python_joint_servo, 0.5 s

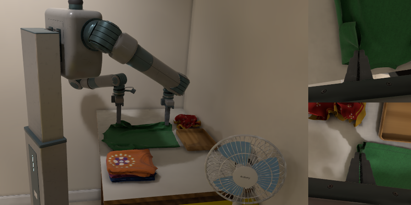R joints 58 11 -85 69 60 -77 88, 631 -19 834, 1 1 -100, -48 -88 -2, 4. L joints 25 29 -65 124 35 -105 46, 359 113 856, 1 1 -100, -48 -88 -1, 3. Torso joints 887. Base. Camera -527 -1308 1539, 60 74 -32, 79 -62 5
right.servo_j([1.013, 0.197, -1.475, 1.210, 1.053, -1.344, 1.543])
right.gripper.move(0.004)
left.servo_j([0.429, 0.512, -1.137, 2.169, 0.610, -1.837, 0.794])
left.gripper.move(0.003)
torso.move(0.887)
base.move(0.000, 0.000, 0.000)

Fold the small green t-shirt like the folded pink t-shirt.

right.servo_j([0.986, 0.323, -1.468, 1.378, 1.033, -1.257, 1.579])
right.gripper.move(0.002)
left.servo_j([0.550, 0.403, -1.339, 2.168, 0.596, -1.918, 0.999])
left.gripper.move(0.000)
